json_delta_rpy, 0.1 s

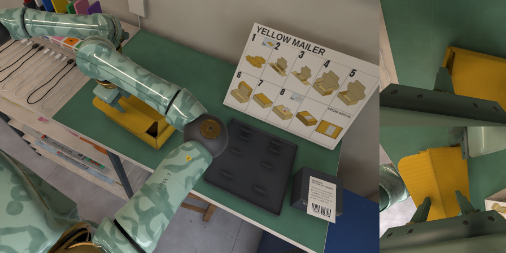R 490 5 162, 26 -2 -96, 96 -5 26, 60. L 575 123 90, 0 -4 -100, -6 -100 4, 0. Base. Camera 171 -353 747, 49 23 -84, 51 -85 7

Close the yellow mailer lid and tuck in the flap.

{"right": {"position": {"x": -4.0, "y": 0.2, "z": -11.7}, "grip": 0.64}, "left": {"position": {"x": 0.3, "y": 0.0, "z": -4.6}}}
